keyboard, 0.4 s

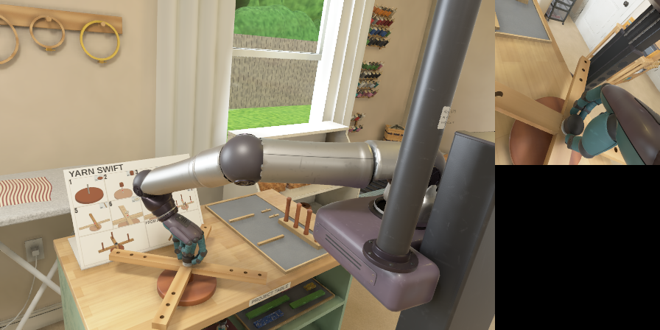R -109 598 838, 1 100 0, 97 -1 -23, 29, tips 14 23 124, 24 67 125, 6 67 125, -10 43 56, -22 42 51. Camera 1479, 3 35 94, 100 -9 0

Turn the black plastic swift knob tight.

> z10 thumb 1 -4 0 index 0 5 0 middle 0 5 0 ring 1 -4 7 little 0 -1 5
